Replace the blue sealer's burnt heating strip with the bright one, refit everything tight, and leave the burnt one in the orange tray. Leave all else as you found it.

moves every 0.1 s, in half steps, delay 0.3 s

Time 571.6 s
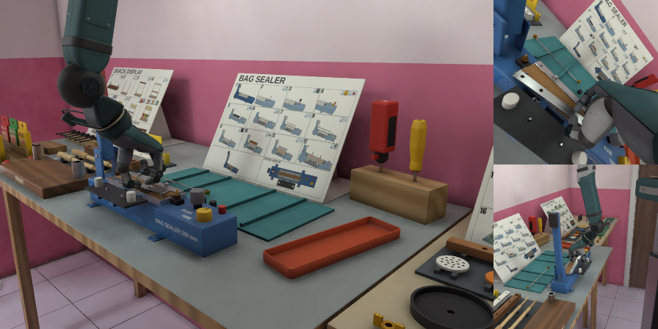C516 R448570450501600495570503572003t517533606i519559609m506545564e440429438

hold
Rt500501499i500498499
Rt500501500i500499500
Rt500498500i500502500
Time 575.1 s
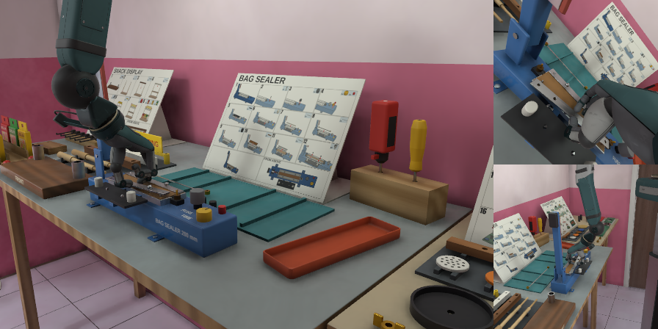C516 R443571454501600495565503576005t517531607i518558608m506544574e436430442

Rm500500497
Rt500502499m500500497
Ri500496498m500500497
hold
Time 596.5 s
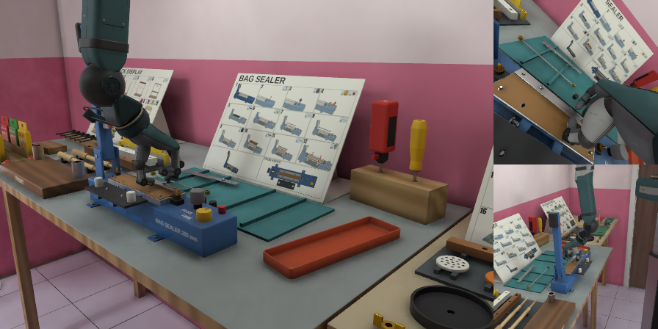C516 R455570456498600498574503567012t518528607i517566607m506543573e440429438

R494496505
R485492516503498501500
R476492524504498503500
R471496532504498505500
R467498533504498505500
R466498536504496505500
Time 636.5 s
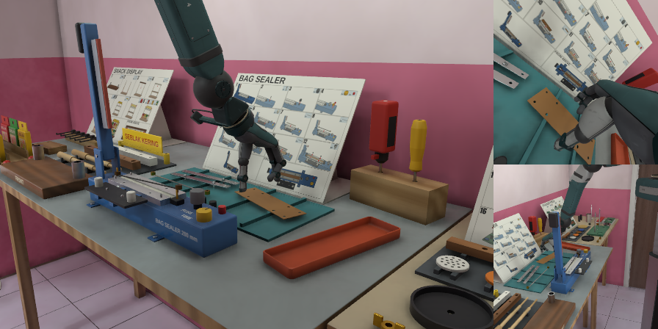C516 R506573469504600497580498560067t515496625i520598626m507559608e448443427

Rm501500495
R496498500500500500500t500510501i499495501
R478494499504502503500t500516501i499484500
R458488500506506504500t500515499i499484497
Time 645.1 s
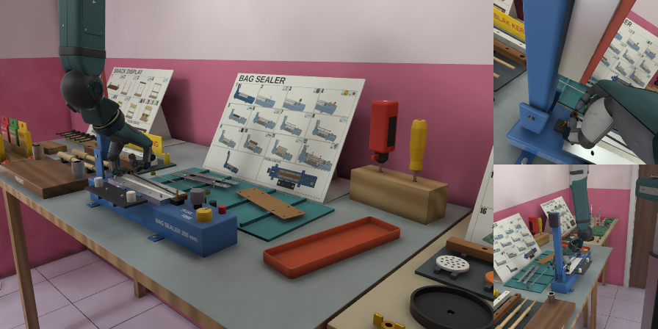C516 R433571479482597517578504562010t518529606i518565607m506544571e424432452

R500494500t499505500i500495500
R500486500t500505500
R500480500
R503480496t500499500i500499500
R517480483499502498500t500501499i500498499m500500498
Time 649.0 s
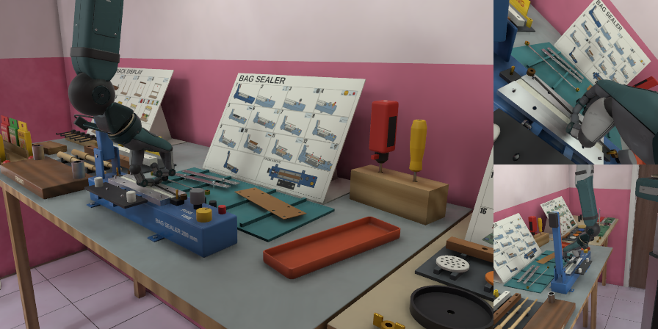C516 R452572458503600503571496570000t518537606i519553607m507544570e438433440

R500492500m500500497
R500488500
R500486500
R500484500
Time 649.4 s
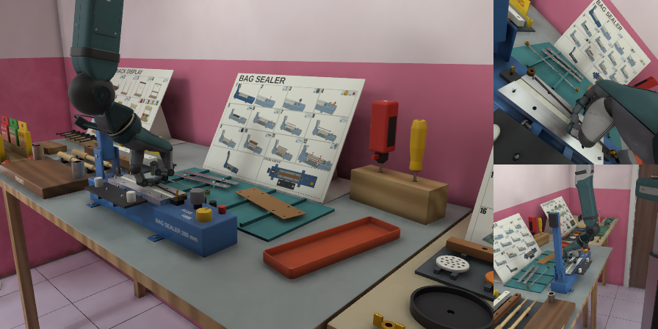C516 R452572458503600503571496570000t518537606i519552608m507544566e438432440

R500482500
R500480500
R500478500
R500478500
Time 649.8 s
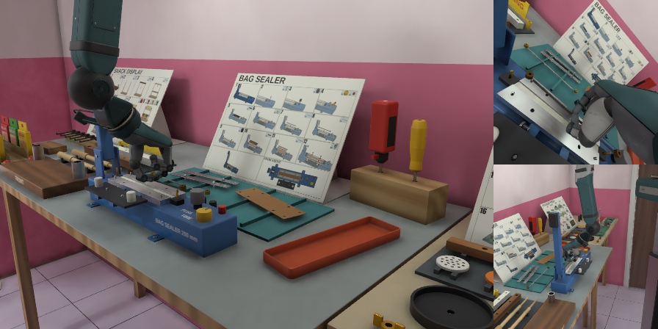C516 R452569458503600503571496570000t518537606i519552608m507544565e438429440

R500484500
R500492500
hold
hold
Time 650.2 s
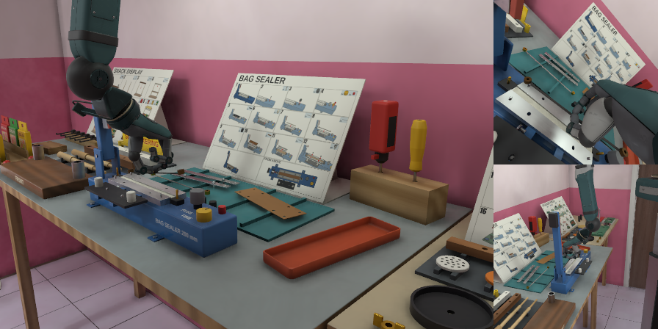C516 R452564458503600503571496570000t517537606i519552608m507544565e438425440

R504480498500502500500
R512460497501504502500
R526448490503514505500
R541450483504522509500
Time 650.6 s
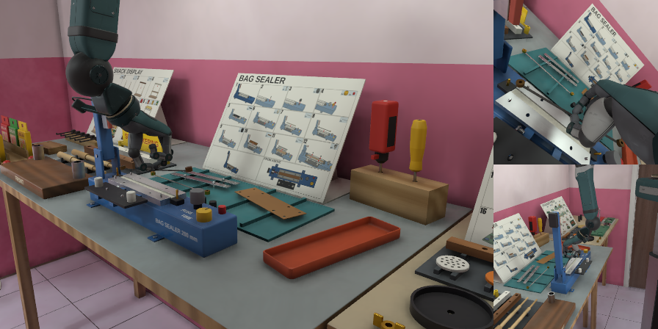C516 R452564458503600503571496570000t517537606i519552608m507544565e438425440

R551464476503528512500
R554482474504532514500
R554496474505534515500
R554500474505534515500
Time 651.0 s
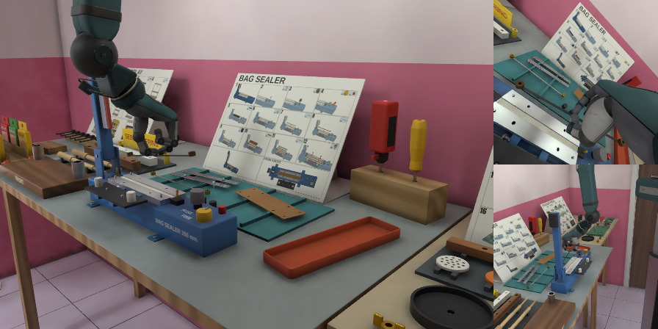C516 R456555456500600504577497563000t517537606i519552608m507544565e440415436

R555500472505534515500
R555500472507534514500
R554500470507534514500
R554500470506534513500
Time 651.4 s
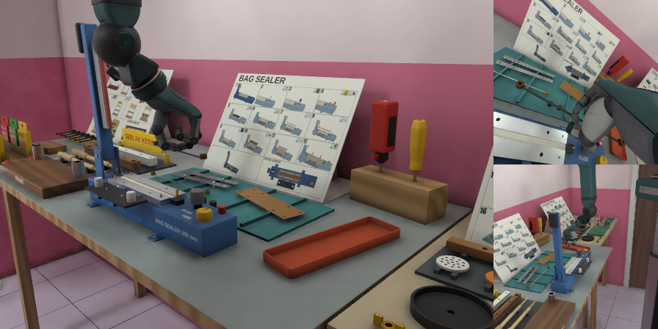C516 R467553452491599509590504544000t517537606i519552608m507544565e444412429

R557500471506534513500
R556500469506534513500
R556500469506534513500
R556500469506534513500
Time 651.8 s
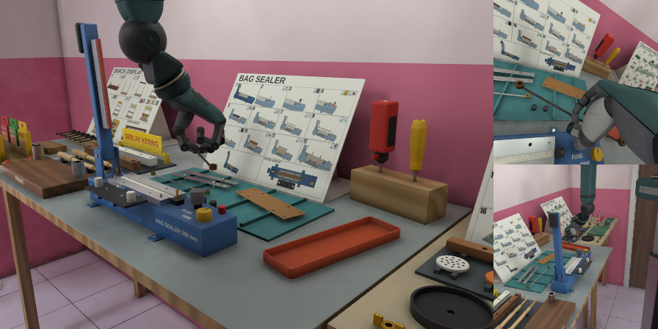C516 R479553446483597518597513519000t517537606i519552608m507544565e449412420

R556502469506534513500
R556502469506534513500
R556504469506534513500
R558506468506534513500
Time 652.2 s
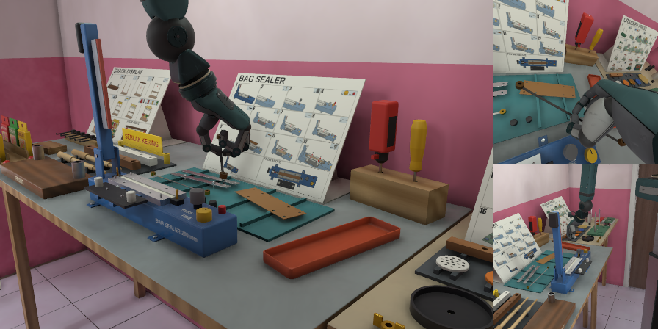C516 R489553441480594526598522498000t517537606i519552608m507544565e452412416

R557510466506534513500
R558512468508534512500
R558514468507534510500t502504498m500501500
R559516466505534511500
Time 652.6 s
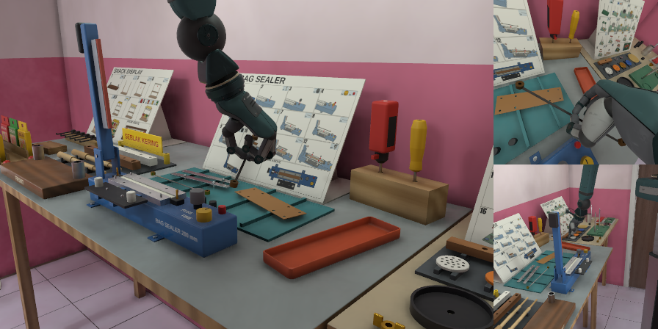C516 R500554436478591536592531476000t517537606i519552608m507544565e455415410

R560520467505534511500
R562522467505536511500
R560526467505536511500
R562528467505534511500
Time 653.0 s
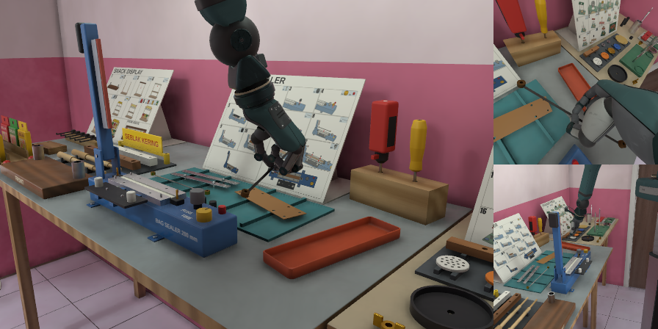C516 R513557429481587546579541455000t518537606i519552608m507545564e459424403

R558530468505532511500
R554528470504530509500
R542522476503526507500
R531514481502518504500
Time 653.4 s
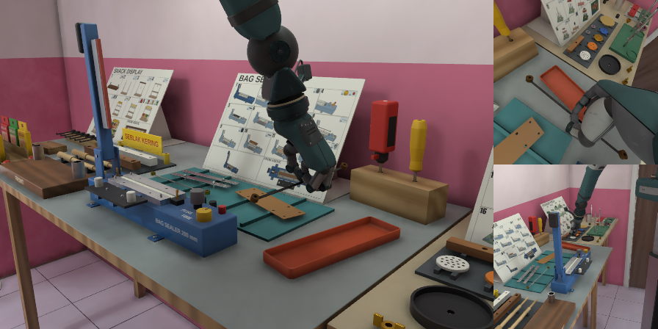C516 R526562423486583553562550439000t518537606i519552608m507545564e460437399

R517506490501510502500
hold
hold
hold
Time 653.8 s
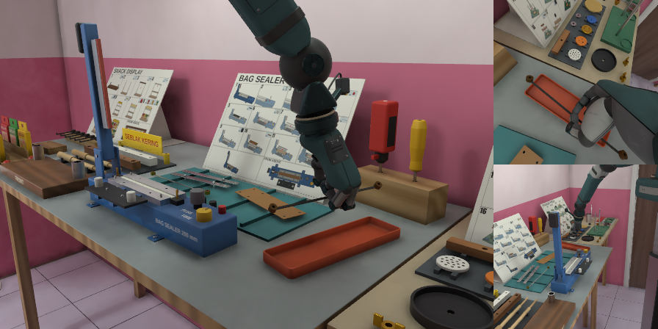C516 R534566419490582557549554431000t518537606i519552608m507545564e460446396

R499500507496488497500
R497500512496478497500
R498500510497482499500
hold
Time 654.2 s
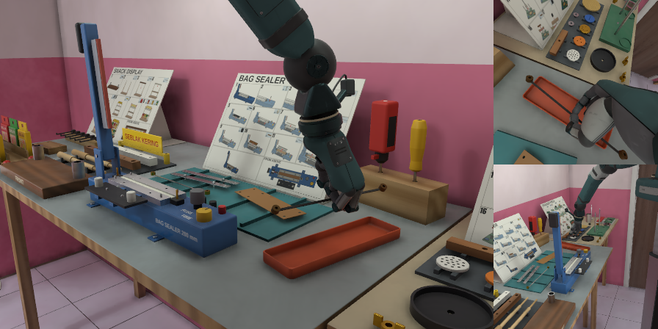C516 R534566419491582557548554431000t518537606i519552608m507545564e460447396

R500500500500498500500
hold
hold
R498510501t500504498i501496498e500508500
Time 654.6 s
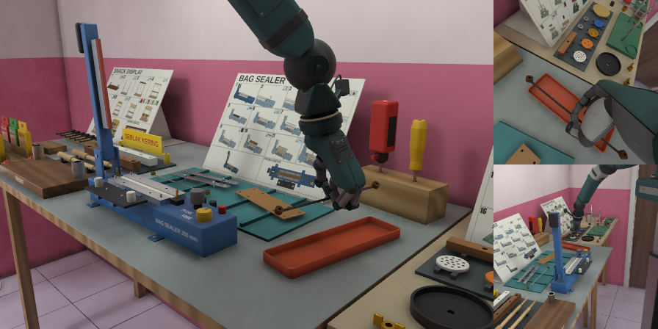C516 R534567421486583554556552435000t518538606i519552608m507545564e460448397

R497526499e500524500
R499542498e500544500
R502550499e497554499
R500548500e498550501
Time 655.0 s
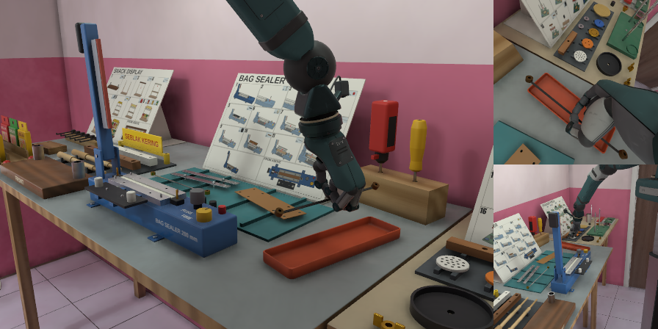C516 R534568421486583554556552435000t518537606i519552608m507545564e460448397

R498542501e500542500
R500534500e501532502
R500522500e503520501
hold
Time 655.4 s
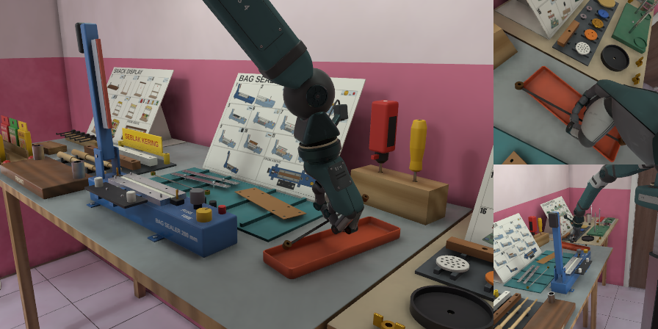C516 R534579420486583554556552435000t518538606i519552608m507545564e459460397

hold
hold
hold
hold
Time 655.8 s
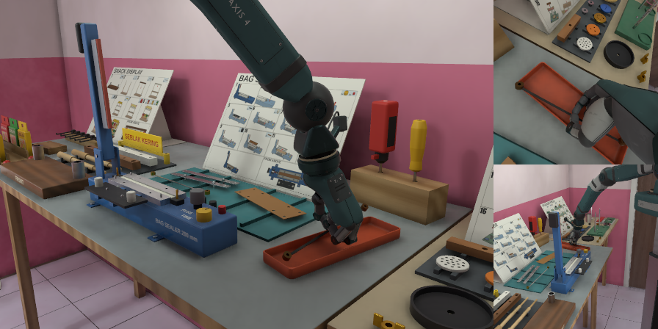C516 R534581420486583554556552435000t518538606i519552608m507545564e460462397

Rt500502499i500498499
Rt500499500i500501500
Rt500497500i500503500
Rt500495500i500505500
Ri499508500m500499503
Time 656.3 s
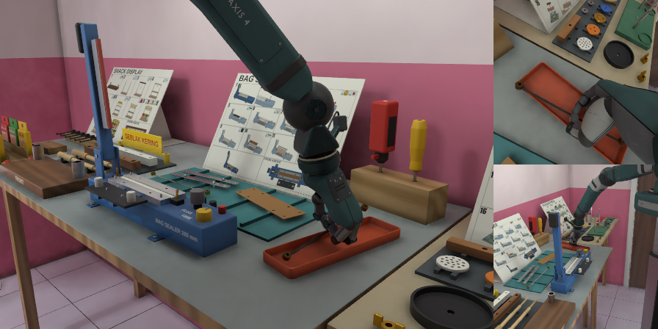C516 R534581420486583554556552435000t518537606i519552608m507545564e460462397

Rm500499505
Rm499499507
Rm499500506
Rm500500505
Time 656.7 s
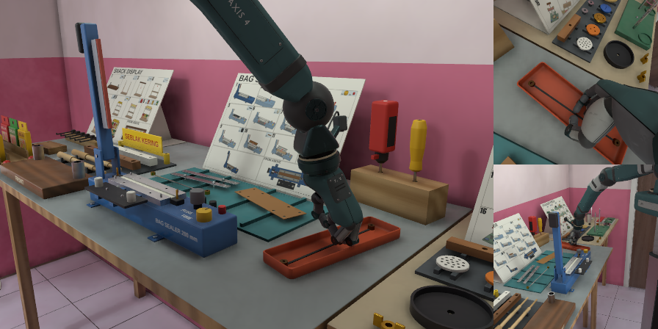C516 R534581420486583554556552435004t518533606i519560608m507544567e460462397

Rm500500502
Rm500500502
Rm500500501
hold
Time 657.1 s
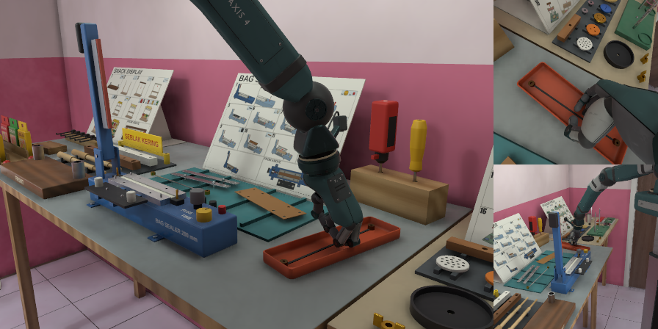C516 R534581420486583554556552435005t518533606i518561608m506543573e460462397

R500494500
R500480500e500480500
R500462500e500464500
R500450500e500452500
R497448499e500448500
R500450500e500450500
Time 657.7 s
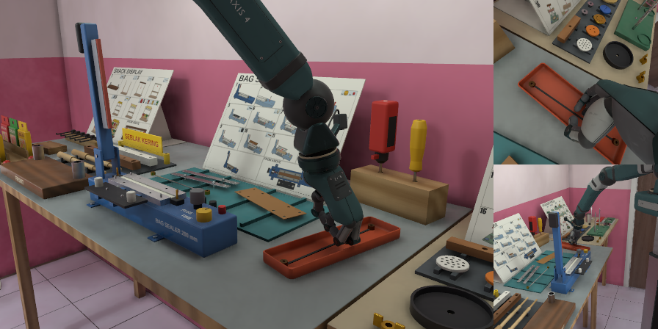C516 R534580420486583554556552435004t518533606i518561608m506543574e460461397

R500460500e500462500
R500478500
hold
hold
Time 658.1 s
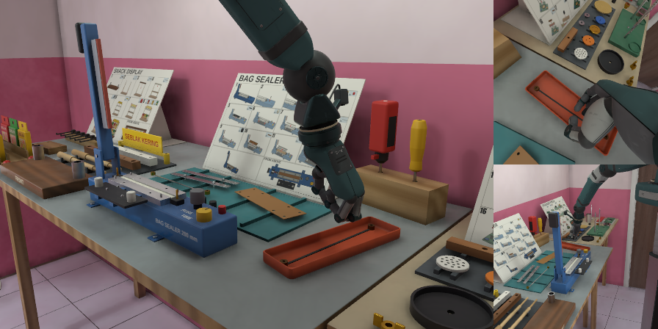C516 R534569420486583554556552435004t518533606i518561608m506543574e460450397

hold
hold
hold
Rt500496505i499505507m499500505
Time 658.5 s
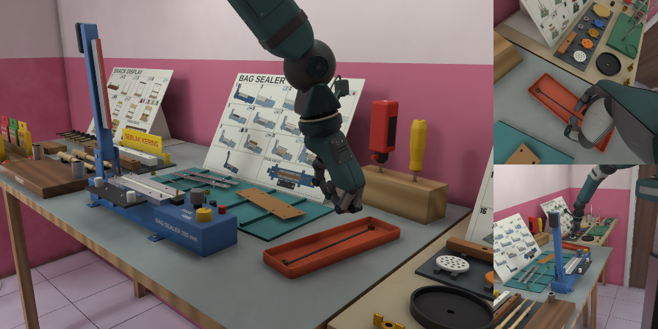C516 R534567420486583554556552435004t518533606i518561608m506543574e460447397

Rt500484515i498520516m499506524
Rt501467518i500534517m498530545
Rt499464512i503538508m498554544
Rt499471503i506522501m499550527
Rt497484499i506511498m503535507
Rm503518500
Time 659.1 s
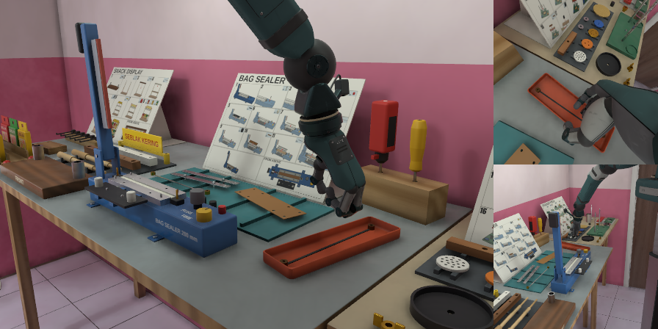C516 R534567420486583554556552435046t518511623i517588626m503556609e460447397

hold
hold
R489498514499492498500t500506501i500496501m500496500
R475498527497482495500t500516501i500485501m500488500
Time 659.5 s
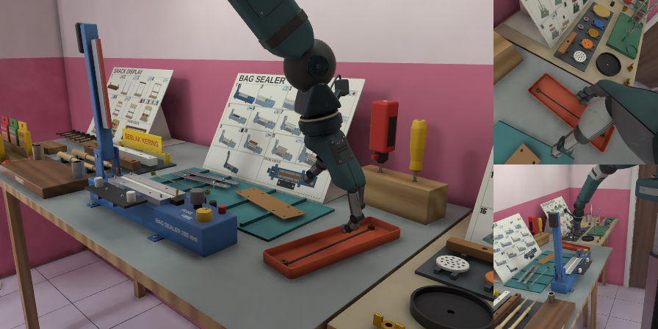C516 R534567420486583554556552435096t516489623i523605624m505601625e460447397

R464500541497472493500t500516501m500488500
R459500548496468491500t500513500i500489500m500488500
R455500554496466491500t500512500i500489500m500488500
R455498554496464491500t500514500i500488500m500488500
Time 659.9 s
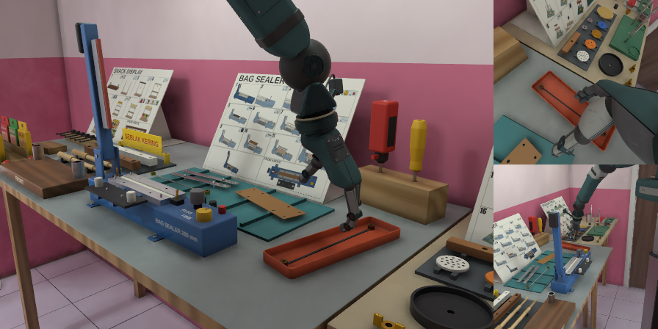C516 R532566423484583553560551438091t516494624i523600626m506601625e460445398

R453500555496464491500t500515500i500489500m500488500
R453500555496464491500t500511500i500489500m500488500
R455500554495464489500t500509500i500488500m500488500
R455498554495464489500t500509500i500488500m500488500
